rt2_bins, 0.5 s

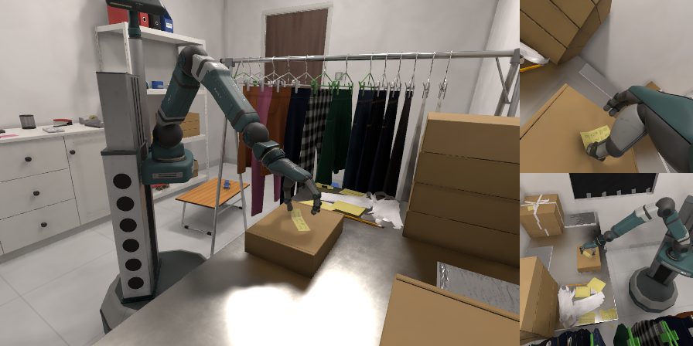R 439 -549 96, 15 -23 -96, 53 -80 27, 67, tips 14 6 124, 21 88 125, 4 88 125. Camera 172 -1152 396, 23 93 -31, 97 -23 3

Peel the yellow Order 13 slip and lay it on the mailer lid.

0 128 127 116 156 147 129 73 128 127 129 128 128 128 128 128 128
